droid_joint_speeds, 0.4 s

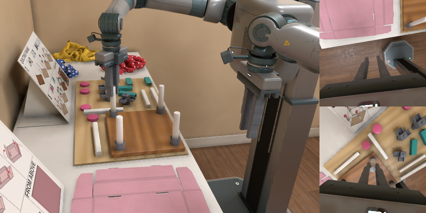R joints 99 18 -103 91 -82 80 -62, 620 -32 132, 0 0 -100, -72 -69 0, 20. L joints 86 95 -66 141 105 -102 47, 313 449 221, 0 0 -100, -2 -100 0, 31. Torso joints 693. Base. Camera 713 1100 640, -21 -87 -45, -97 22 4

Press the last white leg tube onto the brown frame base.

[-0.04, 0.00, -0.02, 0.00, -0.03, -0.03, 0.00, 1.00, 0.00, 0.00, 0.00, 0.00, 0.00, 0.00, 0.00, 0.76, 0.000, 0.000, 0.000, 0.000]
